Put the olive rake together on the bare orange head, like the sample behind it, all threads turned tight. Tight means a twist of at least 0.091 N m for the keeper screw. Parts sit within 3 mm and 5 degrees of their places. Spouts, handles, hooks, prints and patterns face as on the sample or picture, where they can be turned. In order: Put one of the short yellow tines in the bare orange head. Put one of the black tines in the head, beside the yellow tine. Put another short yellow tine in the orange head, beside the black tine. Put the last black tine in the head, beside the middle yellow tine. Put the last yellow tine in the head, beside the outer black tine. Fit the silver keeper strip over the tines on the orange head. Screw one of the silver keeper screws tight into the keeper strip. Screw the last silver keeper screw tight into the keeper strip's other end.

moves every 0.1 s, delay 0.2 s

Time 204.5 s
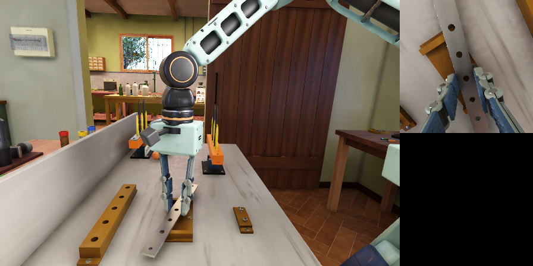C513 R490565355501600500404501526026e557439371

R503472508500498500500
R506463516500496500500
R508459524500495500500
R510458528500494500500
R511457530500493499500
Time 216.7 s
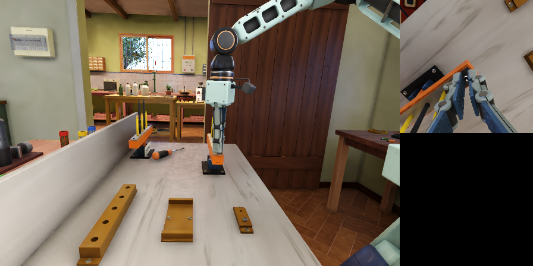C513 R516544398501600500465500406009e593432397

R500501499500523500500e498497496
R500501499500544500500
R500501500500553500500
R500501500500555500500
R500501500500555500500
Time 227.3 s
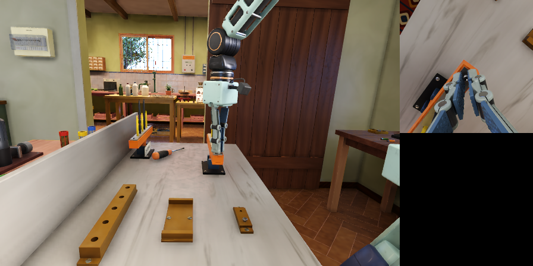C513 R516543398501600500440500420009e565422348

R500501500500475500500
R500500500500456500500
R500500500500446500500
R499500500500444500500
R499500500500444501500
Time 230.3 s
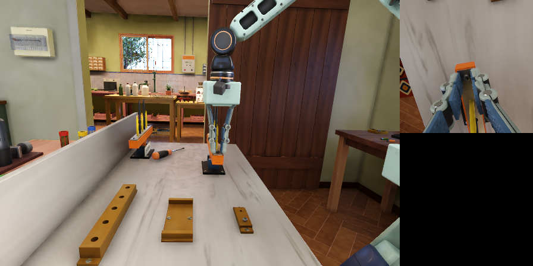C513 R516544398501600500402501479017e586424384

R500500500500470500500
R500500500500495500500
R500501500500523500500
R500501500500545500500
R500501500500554500500
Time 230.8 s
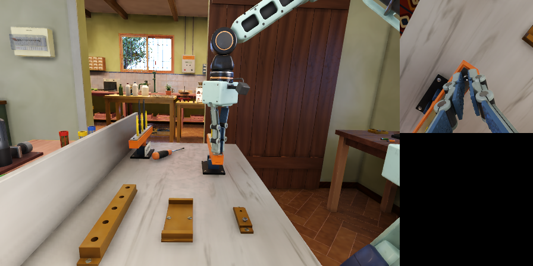C513 R516544398501600499436501423009e590428391

R500501500500555500500
R500501500500556500500
R500501500500555500500
R500501500500556499500
R500501500500556499500
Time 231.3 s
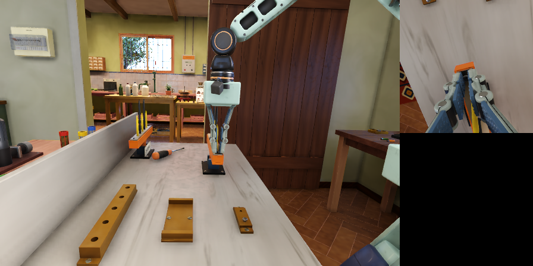C513 R516544398501600499400501507009e586423383

R500501500500556500500e493496488
R500501500500555500500
R500501500500555500500
R500501500500555499500
R500501500500555500500
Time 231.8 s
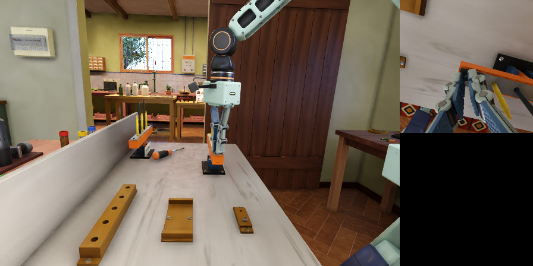C513 R516544398501600499457501590009e582421375

R500501500500555500500
R500501500500555500500
R500501500499556500500
R500501500499555500500
R500501500500555499500
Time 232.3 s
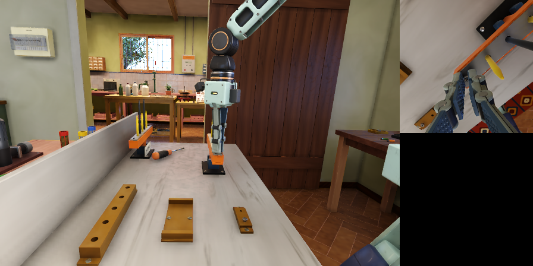C513 R516544398501600500556500583009e578419367

R500501500500555499500
R500501500500555500500
R500501500500556500500e494501490
R500501500500556500500
R500501500500556500500
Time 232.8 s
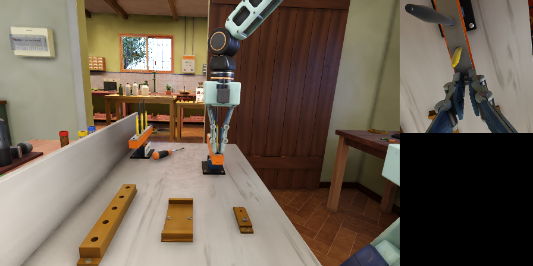C513 R516544398501600500600499494009e573419360

R500501500500556499500
R500501500499555499500
R500501500499555500500
R500501500500556500500
R500501500500555499500
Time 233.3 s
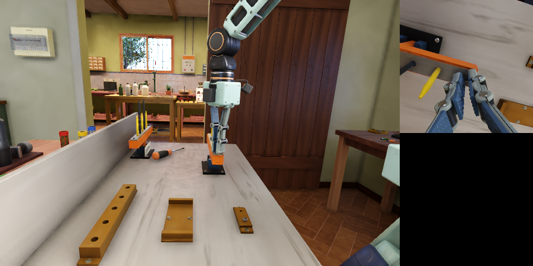C513 R516544398501600500545499411009e569420354

R500501500500555499500
R500501500500552499500
R500501500500533499500
hold
hold
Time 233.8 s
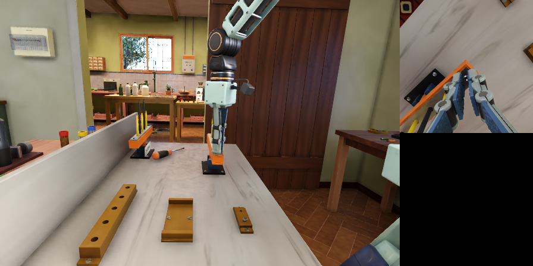C513 R516544398501600500447500415009e564422346

R500501500500500500500
hold
R500501500500500500510
R500501500500498500508
R500500500500494500500
R500500500500476500500
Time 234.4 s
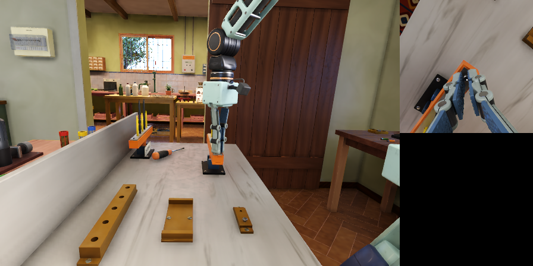C513 R516544398501600500439501421012e564423345

R500500501500456500500
R500499501500446501500
R500499500500444501500
R500500500500444501500
R500500500500445500500
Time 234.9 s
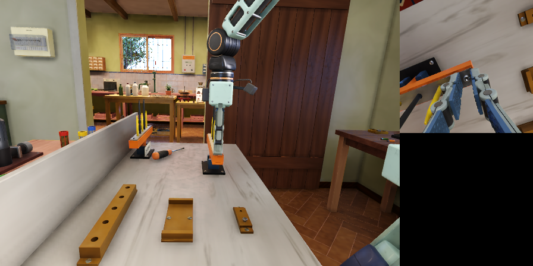C513 R516544399501600500501500400017e566422349

R500500500500445500500
R500500500500445500500
R500500500500445500500
R499500500500445501500
R500500500500445501500
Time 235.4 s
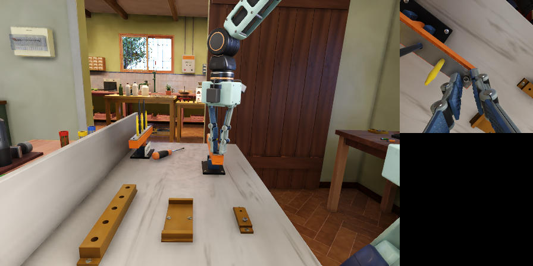C513 R516544398501600500586499449017e571420356

R500500500500446500500
R500500500500445500500
R500500500500444500500
R500499500500445500500
R500500500500445500500e509501515
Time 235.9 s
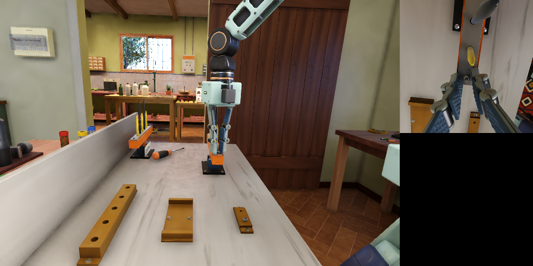C513 R516544398501600500587499549017e575419362

R500500500500445500500
R500500500500445500500
R500500499500445500500
R500501500500445500500
R500501500500446500500
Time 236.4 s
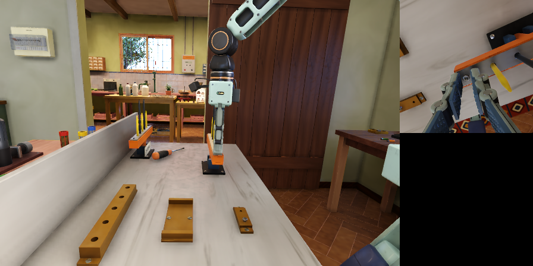C513 R516544398501600500503500600017e579420370

R500500500500445500500
R500499500500445500500
R500500500500446500500
R500501500500445500500e510506518
R500501500500445500500
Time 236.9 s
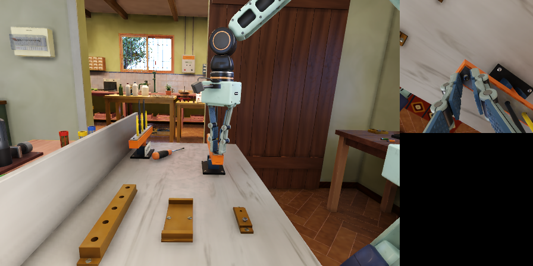C513 R516544398501600500416501554017e583421376

R500500501500445500500
R500500500500445500500
R500500500500445500500
R501501500500450500484
R500501500500470500500
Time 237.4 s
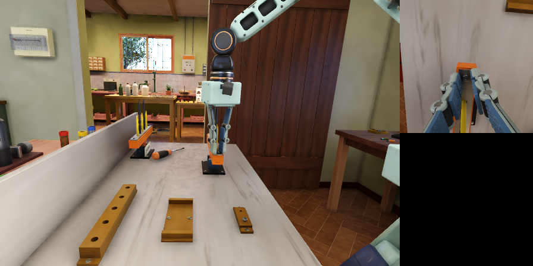C513 R516544398501600500411501454017e587425385

R500500499500494500500
R500500500500523500500
R500500500500545500500
R500500500500554500500
R500500500500556500500
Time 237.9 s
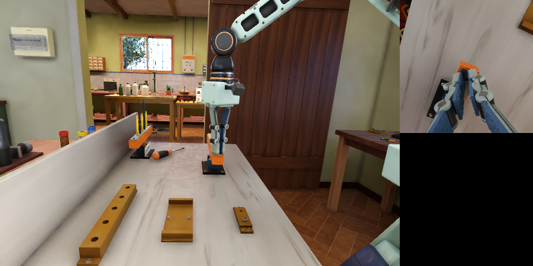C513 R516544398501600500418501443009e589426388

R500500500500555500500
R500500500500556500500
R500500500500556500500
R500500500500556500500
R500500500500555500500
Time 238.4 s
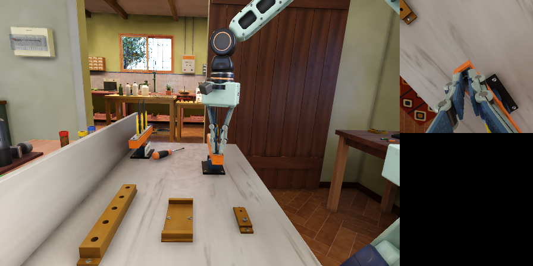C513 R516544398501600500410501543008e584422379

R500500500500555500500
R500500500500555500500e494498490
R500500500500556500500
R500500500499556500500
R500500500499555500500
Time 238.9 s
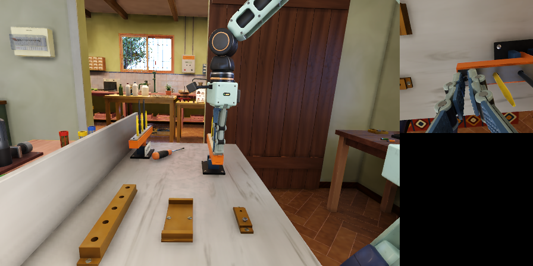C513 R516544398501600500491500600008e580420372

R500500500500555500500
R500500500500556500500
R500500500500555500500
R500500500500556500500
R500500500499556500500
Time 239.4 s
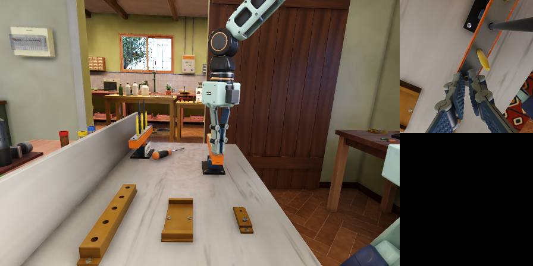C513 R516544398501600500582500558008e576419365

R500500500499555500500
R500500500500555499500
R500500500500556499500
R500500500500555500500
R501500500500556500500
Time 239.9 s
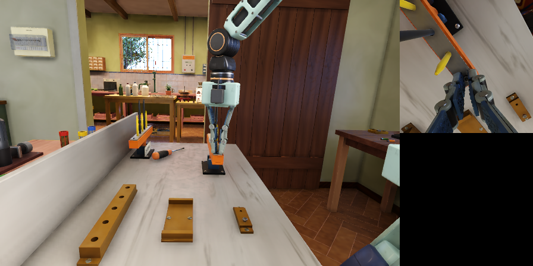C513 R516544398501600500591499459008e572420358

R501500500500556500500
R501500500500556499500
R500500500499556499500e492504490
R501500500500556500500
R501500500500555500500
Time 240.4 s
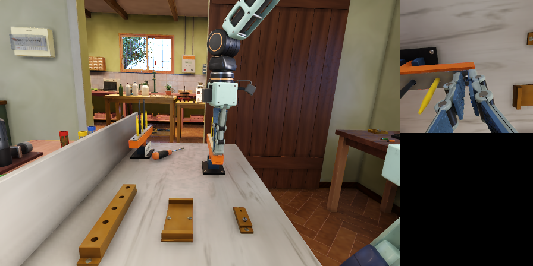C513 R516544398501600500510500400008e567421350

R501500500499552499500
R500500500499533499500e490506489
R500500500500512500500
hold
hold
